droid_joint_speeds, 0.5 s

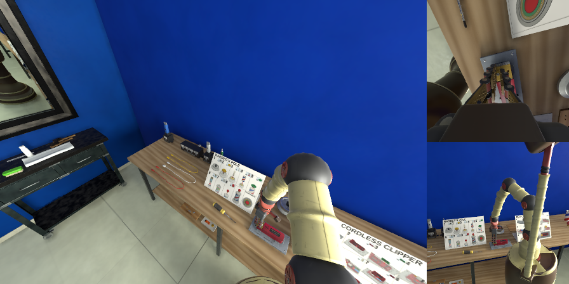R joints 23 14 49 97 0 21 -57, 448 -175 70, -1 1 -100, 56 -83 -1, 8. Torso joints 306. Base. Camera 62 176 1014, 80 -13 -59, -16 -99 0

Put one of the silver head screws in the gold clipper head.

[0.02, 0.01, -0.01, -0.01, -0.02, 0.01, 2.23, 1.00, 0.000, 0.000, 0.000, 0.000]
